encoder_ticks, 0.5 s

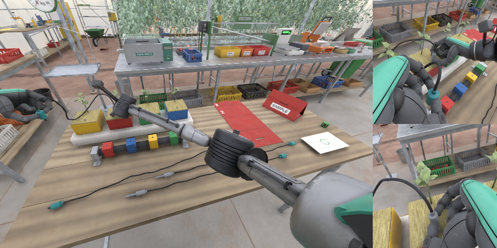R joints 68 -1 -62 58 11 -54 107, 698 122 994, 39 60 -70, 86 -51 5, 5, tips 18 32 107, 18 60 109, 6 45 63, -10 44 56, -22 42 51. L joints 78 54 -60 57 130 -82 -14, 564 283 1092, -36 -66 -66, -86 50 -3, 5, tips 17 -33 106, 18 -60 107, 6 -45 62, -11 -43 55, -22 -42 51. Torso joints 287. Base. Head -16 35. Camera 120 -25 1353, 74 -23 -64, -28 -96 2
2820,2032,1344,2713,2174,1434,3265,5,18,32,107,18,60,109,6,45,63,-10,44,56,-22,42,51,2939,2658,1365,2695,3525,1119,1884,5,17,-33,106,18,-60,107,6,-45,62,-11,-43,55,-22,-42,51,287,0,0,2048,1863,2447

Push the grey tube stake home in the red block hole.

2891,2024,1315,2686,2278,1383,3230,13,18,27,107,17,66,108,6,44,71,-10,42,60,-22,41,55,2939,2657,1364,2693,3525,1119,1884,0,17,-37,104,20,-53,103,6,-45,62,-10,-43,56,-22,-41,50,287,0,0,2048,1863,2447
